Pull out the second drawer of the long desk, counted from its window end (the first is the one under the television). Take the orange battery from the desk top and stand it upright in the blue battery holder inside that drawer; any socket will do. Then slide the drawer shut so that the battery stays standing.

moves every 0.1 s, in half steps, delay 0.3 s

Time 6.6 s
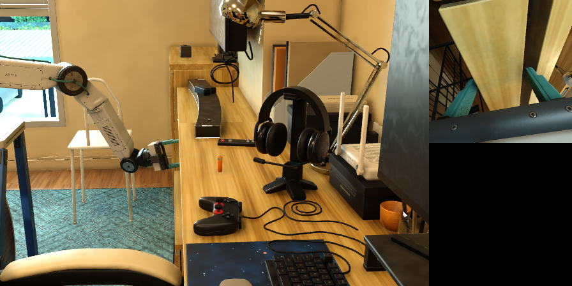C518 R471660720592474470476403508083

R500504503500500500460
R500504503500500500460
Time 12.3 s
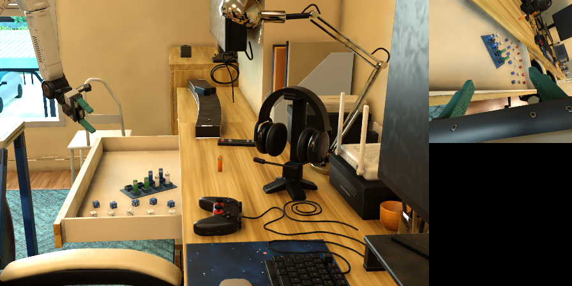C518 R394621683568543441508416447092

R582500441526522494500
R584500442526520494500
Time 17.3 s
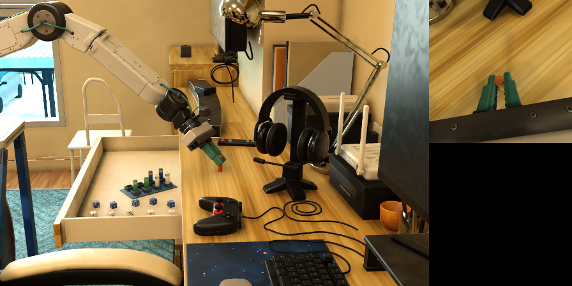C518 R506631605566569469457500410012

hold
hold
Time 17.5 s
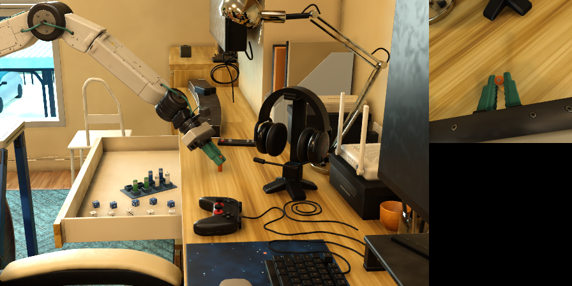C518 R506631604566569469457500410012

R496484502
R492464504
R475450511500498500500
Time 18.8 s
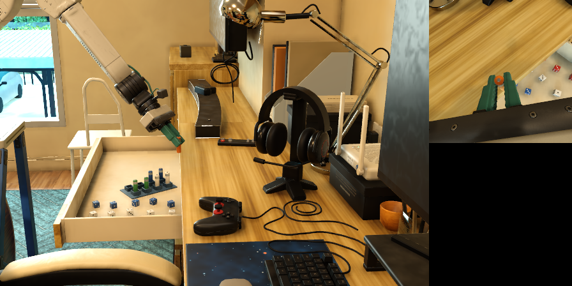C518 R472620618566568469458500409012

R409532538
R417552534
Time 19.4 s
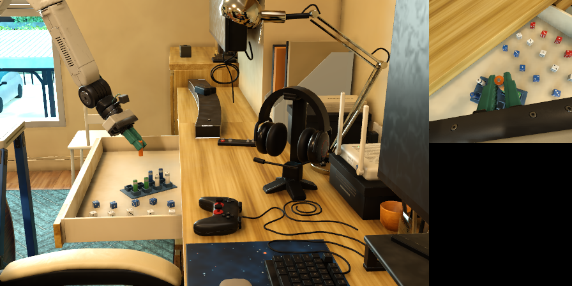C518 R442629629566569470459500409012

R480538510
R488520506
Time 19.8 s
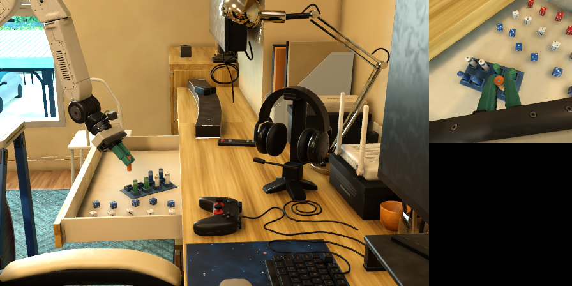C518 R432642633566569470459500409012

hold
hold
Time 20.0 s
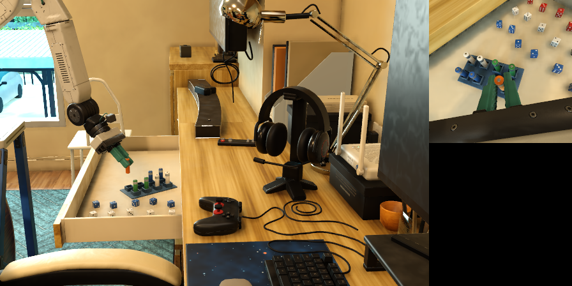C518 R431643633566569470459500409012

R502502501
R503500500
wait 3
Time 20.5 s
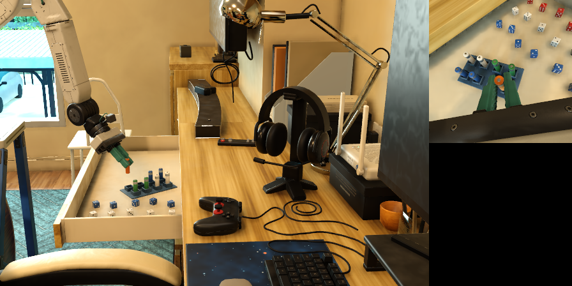C518 R432643633566569470459500409012

R502522501
R503542500
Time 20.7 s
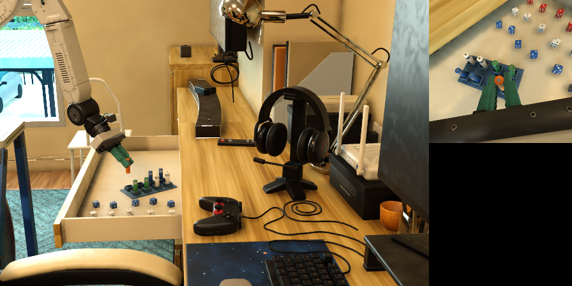C518 R432643633566569470459500409012

R501546498
R500540500
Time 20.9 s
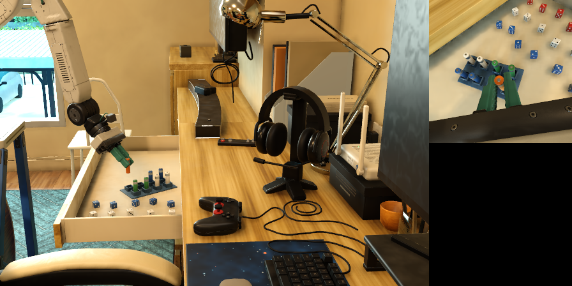C518 R432643633566569470459500409012

R500534503
R500530503
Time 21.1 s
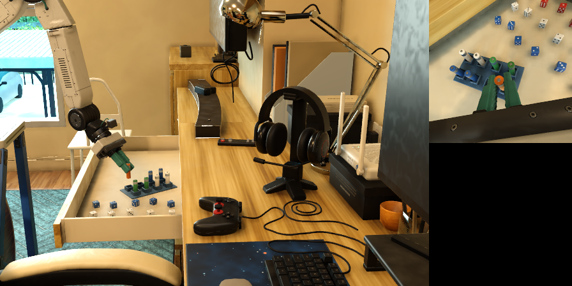C518 R432648633566569470459500409012

R499528502
R499524502
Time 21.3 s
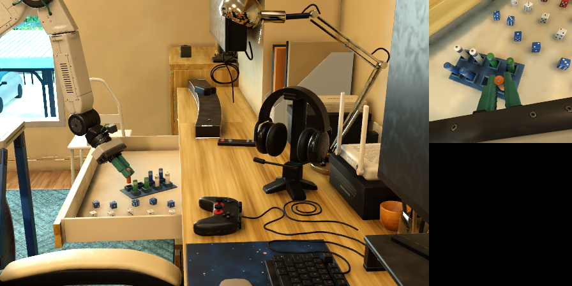C518 R432653633566569470459500409012

R499516502
hold
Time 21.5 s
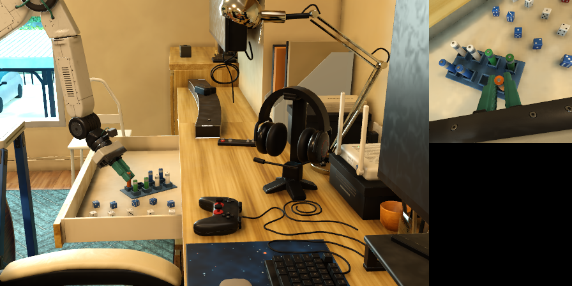C518 R432656633566569470459500409012

R502502501
hold
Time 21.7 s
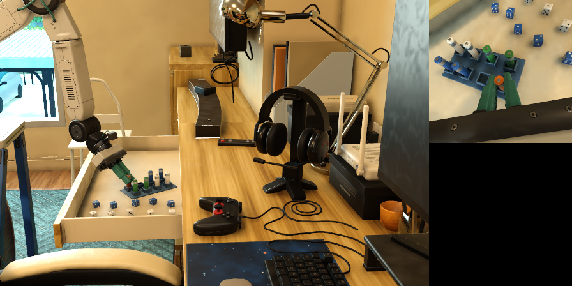C518 R432658633566569470459500409012

R500502503500500500513
R499502502
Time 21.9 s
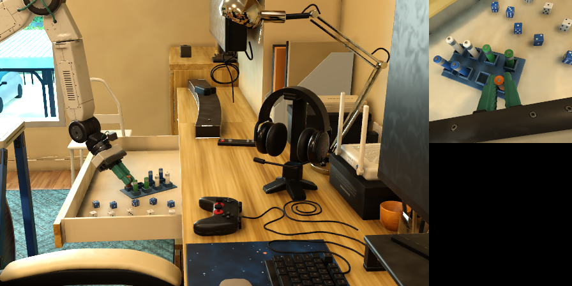C518 R432658633566569470459500409012

hold
hold
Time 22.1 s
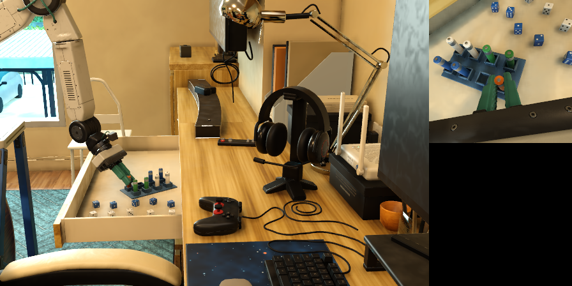C518 R432658633566569470459500409012

R499500502
R495484504
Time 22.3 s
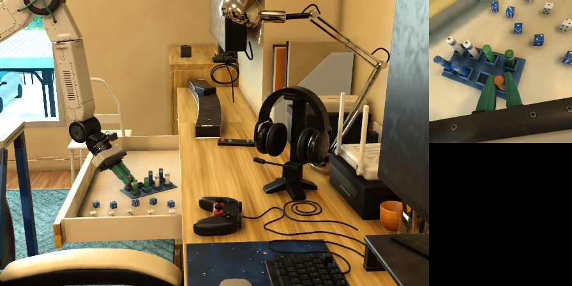C518 R432658633566569470459500409025

R487466508
R477456515
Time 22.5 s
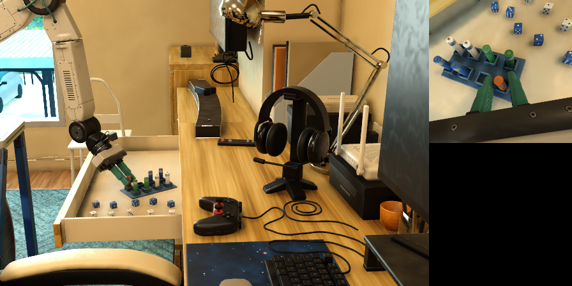C518 R432658633566569470459500409025

R467454525
R450468543
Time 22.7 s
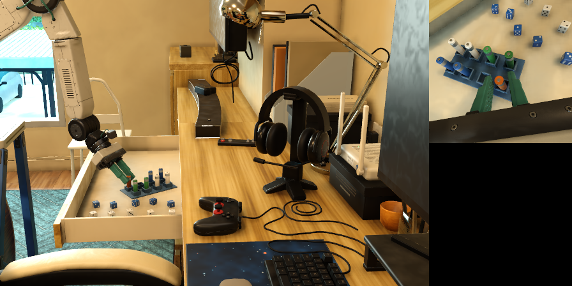C518 R431655633566569470459500409025

R432484557
R422492564499502502500
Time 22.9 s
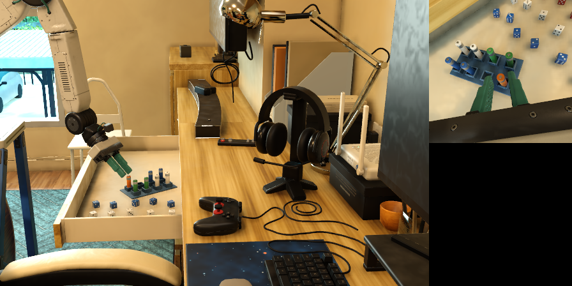C518 R428650635566569470459500409025

R419494567500502503500
R421496569
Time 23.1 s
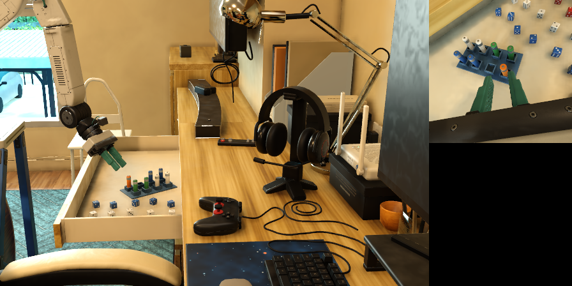C518 R422647640566569471459500409025

R421494569502502501500
R419494567500502503500
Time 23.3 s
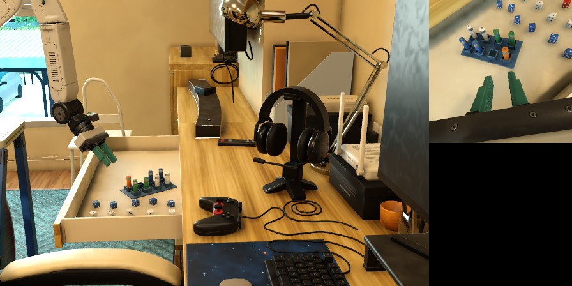C518 R413645647565569470458500409025

R419494567500502503500
R421494569
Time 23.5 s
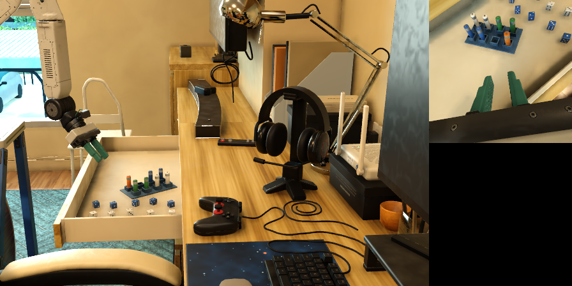C518 R404644655565570470458500409025

R422500567500502503500
R427518563
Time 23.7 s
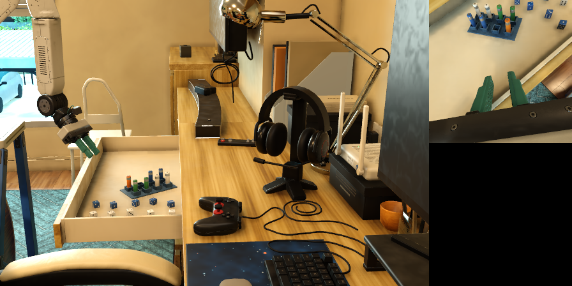C518 R395643662564571470457500410025

R437538556
R461562536
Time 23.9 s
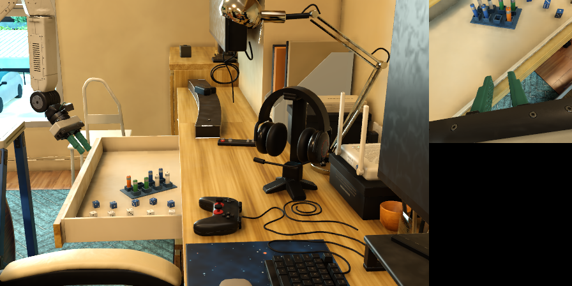C518 R386643669564571469457500410025

R488576516502502501500
R501566506
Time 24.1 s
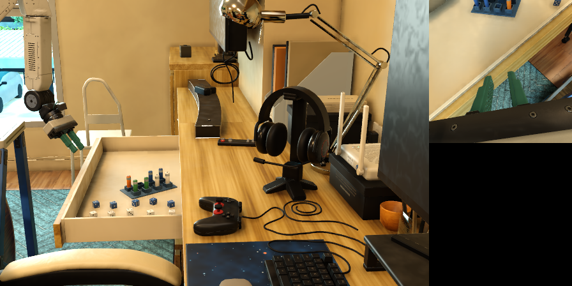C518 R379645676563571469456500410025

R502546501
R502524501
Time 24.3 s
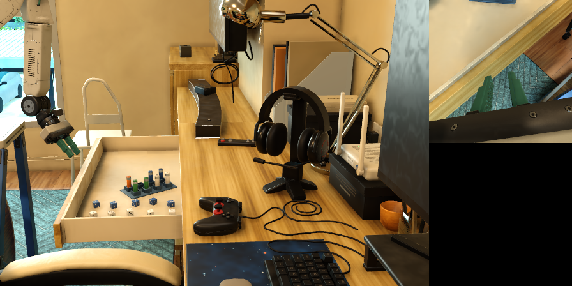C518 R376652679563571469456500410025

R500510503
hold
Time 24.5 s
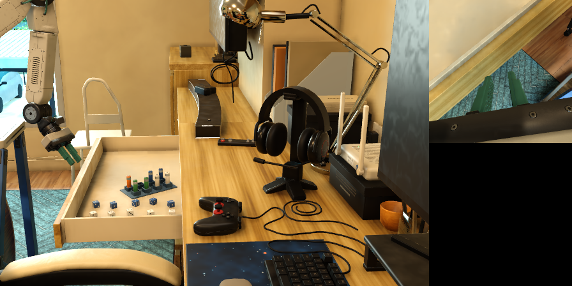C518 R376658679562572469455500411025

hold
R515500503
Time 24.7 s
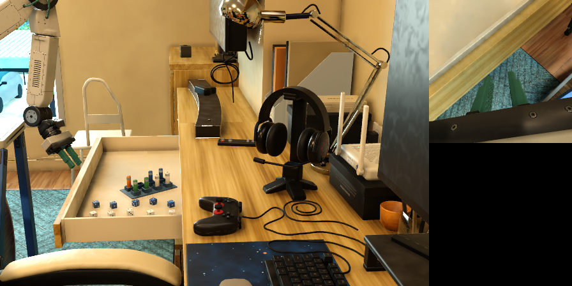C518 R376660679562572469455500411025

R528502503
R535502503
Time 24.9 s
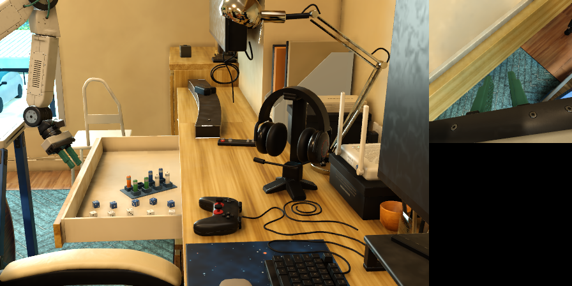C518 R376660679562572469455500411025

R538502505
R554502507498500499500
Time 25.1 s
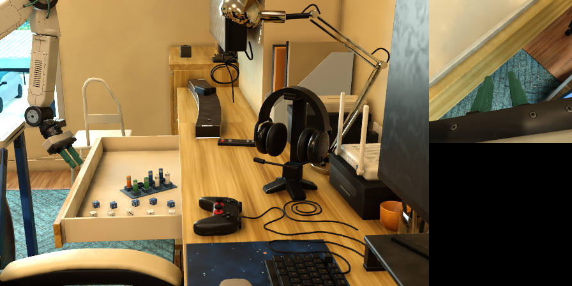C518 R378660679562572469455500411025

R576502508
R589502510498500496500
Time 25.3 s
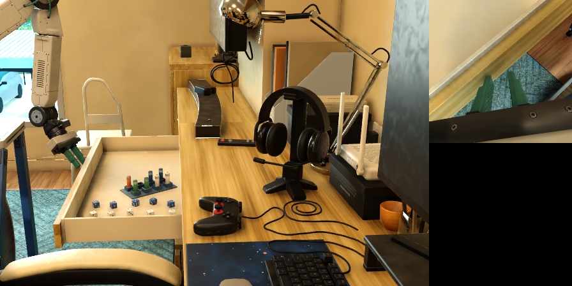C518 R381660679562572469455500410025

R596504510499498494500
R599504510
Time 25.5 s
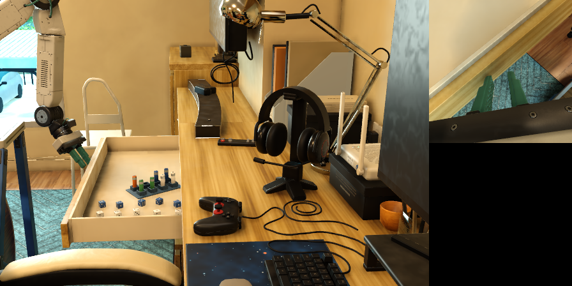C518 R388660680562572469455500411025

R597502509498500496500
R597502509498500496500
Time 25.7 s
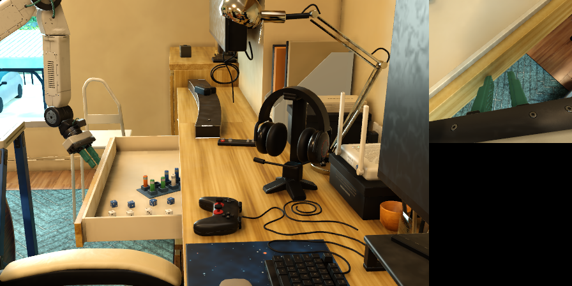C518 R397660681563571468455499411025

R599504510499500494500
R600504508
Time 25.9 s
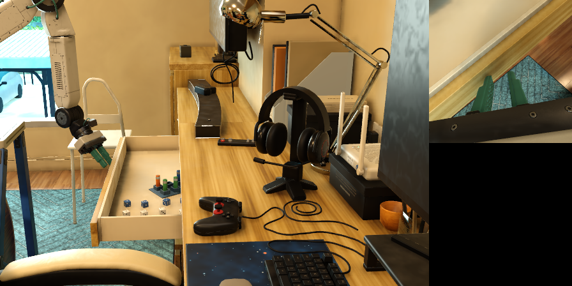C518 R407660681563571468456500410025

R599502507
R597502509498500496500
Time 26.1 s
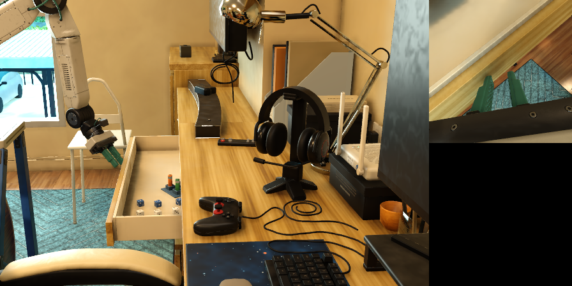C518 R417660682564570468456499410025

R597504509499500494500
R599504507499500494500
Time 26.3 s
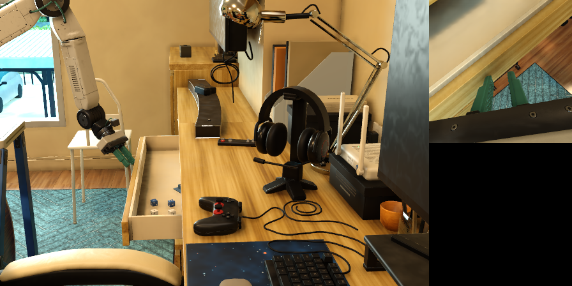C518 R428660683565569468456500410025

R597502509
R591502507498500496500
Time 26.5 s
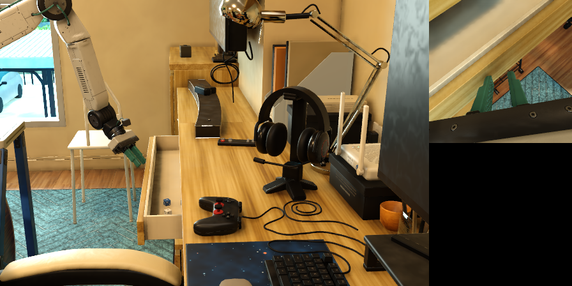C518 R437660683565568467456499410025

R580502506
R559502503
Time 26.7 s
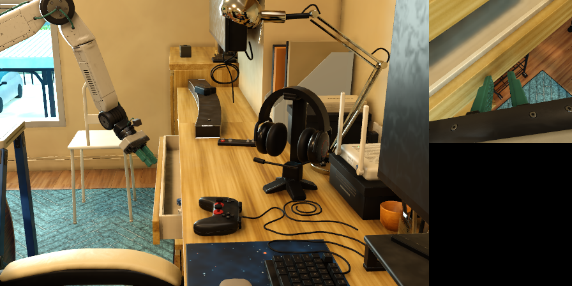C518 R448660684566567467456500410025

R543502502
R532502501
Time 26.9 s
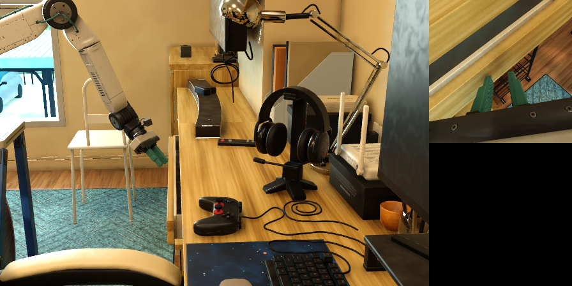C518 R457660684567567467456499410025

R526500499
R518500498500502497500
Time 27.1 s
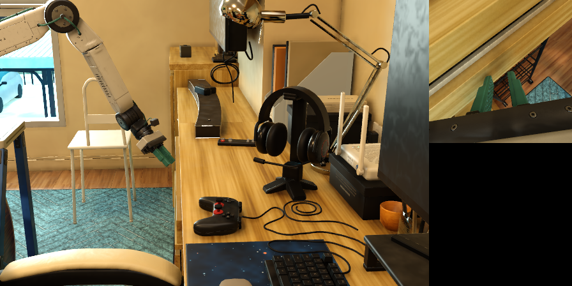C518 R462660685567567467456499410025

hold
hold
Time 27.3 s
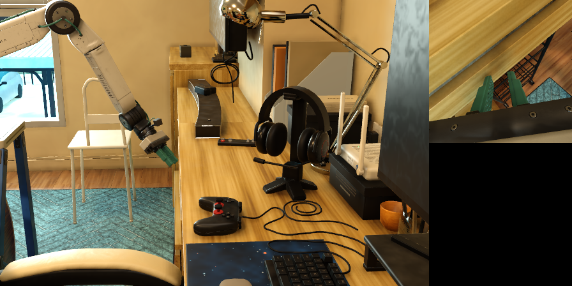C518 R464660685567567467456499410025

R490500497
R469498495500502497540
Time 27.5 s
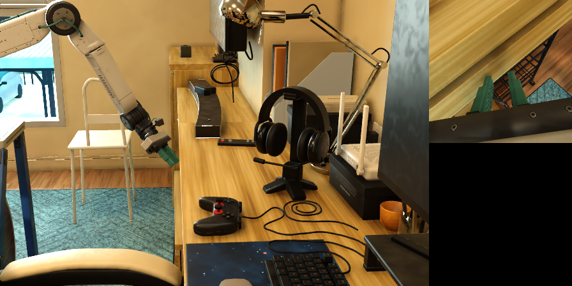C518 R465660685567566467456500410025

R445488497500500497540
R434472496500500500540
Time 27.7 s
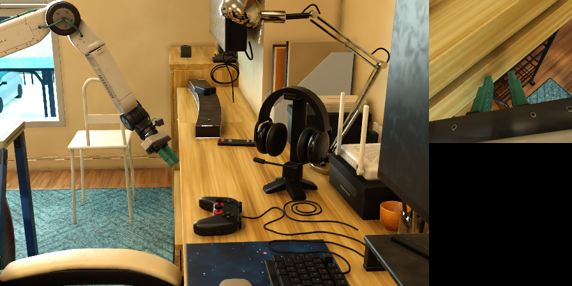C518 R465660685567566467456500410025

R436460496500500500540
R444456496500502500540
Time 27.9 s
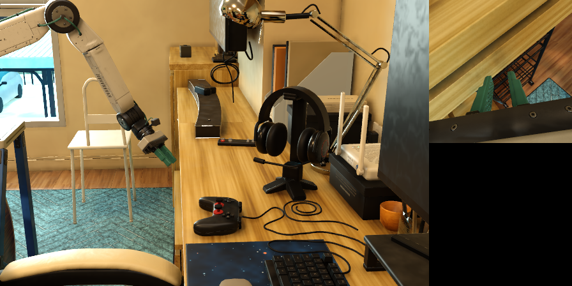C518 R461659684568566467456500410025

R458464500500502500536
R473476500
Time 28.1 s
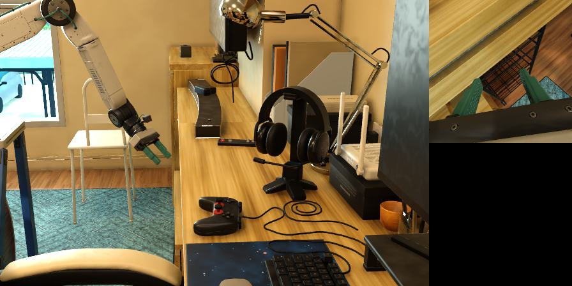C518 R453655683568566467456500410074

R487490501
R494498501
